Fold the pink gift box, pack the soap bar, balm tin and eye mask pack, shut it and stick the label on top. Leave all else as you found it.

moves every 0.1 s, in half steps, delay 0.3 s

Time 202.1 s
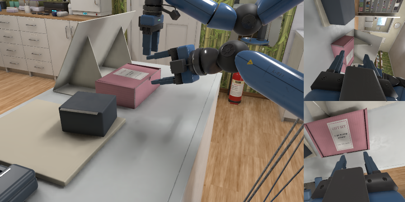C526 R502556471494600501540502592060e579525453 L501555418420532550479406527060e596544325

R522492518504500507500
hold
hold
hold
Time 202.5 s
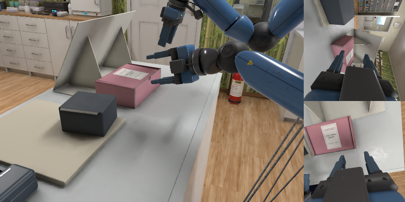C526 R515550482473596509539503592059e594538455 L502555418420532551480406527060e596544325

hold
R502498500
L504498499
L504498499
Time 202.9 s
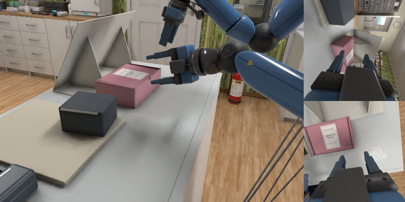C526 R515551482473596509539503592059e594538455 L501555418420532550480406527060e596544325

hold
R500500500
hold
hold
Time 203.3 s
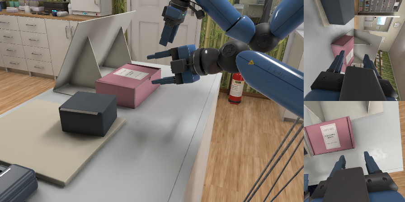C526 R515550482473596509540503592059e594538455 L502555418420532551480406527060e596544324

hold
hold
hold
hold
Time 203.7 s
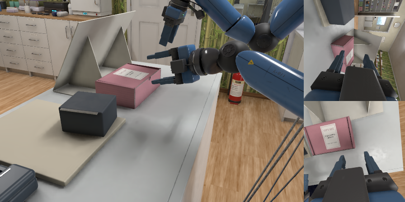C526 R515550482473596509540503592059e594538455 L502555418420532550480406527060e596544324

hold
hold
hold
hold
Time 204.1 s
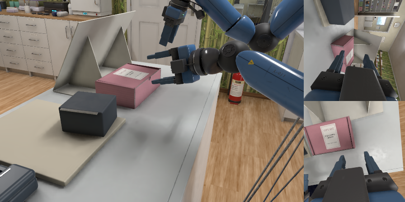C526 R515550482473596509540503592059e594538455 L502555418420532550480406527060e596544324

hold
hold
hold
hold
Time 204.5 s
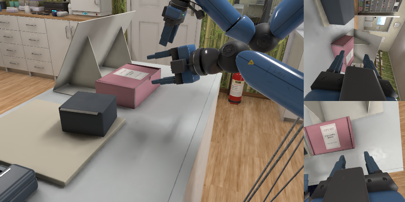C526 R515550482473596509540503592059e594538455 L502555418420532550480406527060e596544324

done
